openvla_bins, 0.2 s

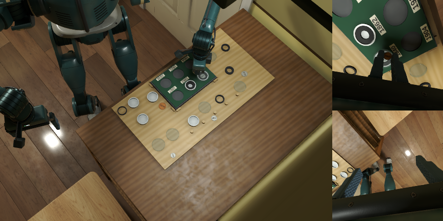R -401 63 1107, -1 40 92, -96 25 -12, 110. L 129 -168 1457, -1 40 92, 11 -91 40, 16. Base. Camera 2141, 1 -40 -92

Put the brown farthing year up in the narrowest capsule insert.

128 128 128 128 128 128 255 117 147 122 128 149 177 31 128 128 128
